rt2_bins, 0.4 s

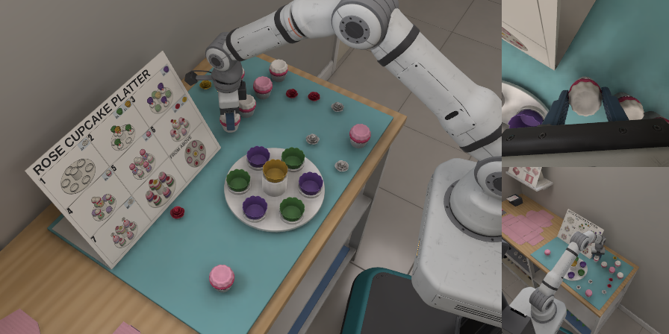R 690 -123 71, -1 -1 -100, 41 -91 0, 48. Camera 325 736 1096, 20 -56 -80, -95 -32 -1

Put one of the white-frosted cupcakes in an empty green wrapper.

0 98 170 163 128 128 128 146
